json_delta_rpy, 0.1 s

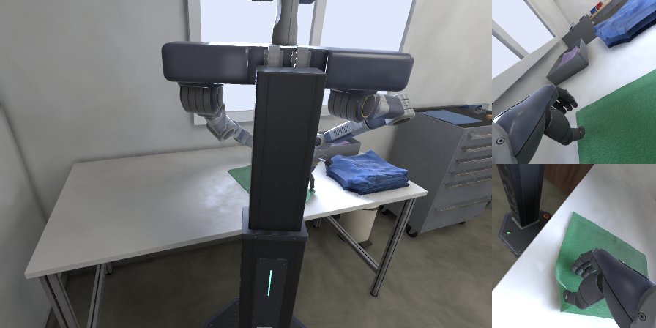R 352 -195 834, 8 -28 -96, -27 92 -29, 40, tips 15 19 124, 21 75 125, 4 74 125, -12 75 122, -27 77 109. L 672 -42 838, 17 -24 -96, -56 78 -29, 41, tips 15 -19 124, 21 -75 125, 4 -75 125, -13 -75 122, -27 -77 109. Base. Camera -679 79 1491, 89 0 -46, 2 -100 4

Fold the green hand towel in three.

{"left": {"position": {"x": -0.7, "y": 0.0, "z": 0.7}}}
